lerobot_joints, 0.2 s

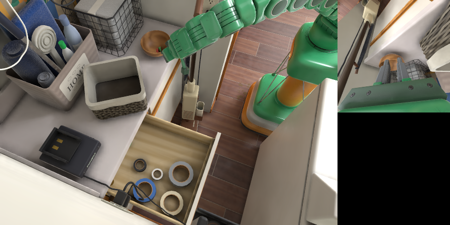R joints -51 19 2 10 -34 27 86, 699 479 307, 42 -32 -85, 56 83 -4, 21. Camera 424 1092 1104, 19 -41 -89, -92 -38 -3
{"j1.pos": -51.2, "j2.pos": 19.2, "j3.pos": 1.9, "j4.pos": 9.8, "j5.pos": -34.4, "j6.pos": 27.3, "j7.pos": 85.8, "grip.pos": 23}

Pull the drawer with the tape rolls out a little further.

{"j1.pos": -53.5, "j2.pos": 19.3, "j3.pos": 2.0, "j4.pos": 9.6, "j5.pos": -29.7, "j6.pos": 27.4, "j7.pos": 81.6, "grip.pos": 23}
